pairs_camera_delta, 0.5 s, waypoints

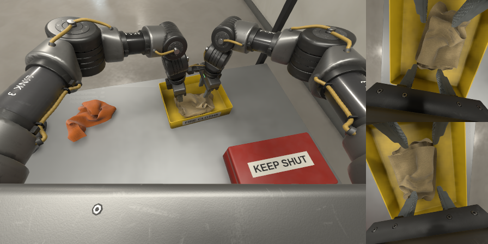R 93 -146 754, -12 38 92, -31 -89 33, 50. L -17 -125 743, 5 34 94, 20 92 -34, 49. Base. Head 0 61. Camera 673, 0 -48 -87

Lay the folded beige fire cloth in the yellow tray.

R: position x=-3 y=+2 z=+3 rotation rx=-0.1 ry=+0.8 rz=+2.0 | L: position x=+5 y=-2 z=+8 rotation rx=+0.0 ry=-1.5 rz=-3.7 | base forward=+0 left=+0 turn_left=+0.0
